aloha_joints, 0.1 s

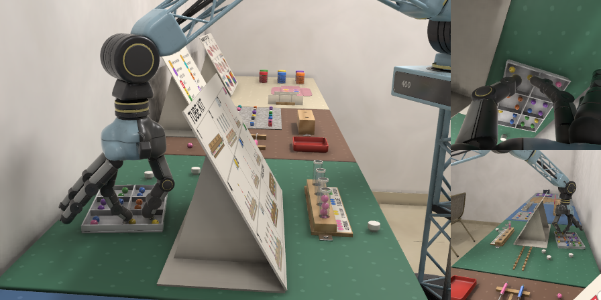R joints -9 64 4 60 -4 57 13, 917 161 37, -1 0 -100, 100 0 -1, 16, tips 0 -20 176, 30 125 157, 0 19 178, -30 125 157. Torso joints 498. Base. Camera 1054 1055 402, -31 -91 -27, -95 32 1
[-0.155, 1.123, 0.062, 1.040, -0.062, 0.993, 0.221, 0.10, 0.000, -0.020, 0.176, 0.030, 0.125, 0.157, 0.000, 0.019, 0.178, -0.030, 0.125, 0.157, 0.498, 0.000, 0.000, 0.000]

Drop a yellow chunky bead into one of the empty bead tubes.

[-0.155, 1.117, 0.062, 1.055, -0.062, 0.985, 0.222, 0.10, 0.000, -0.021, 0.176, 0.030, 0.125, 0.157, 0.000, 0.018, 0.178, -0.030, 0.125, 0.157, 0.498, 0.000, 0.000, 0.000]
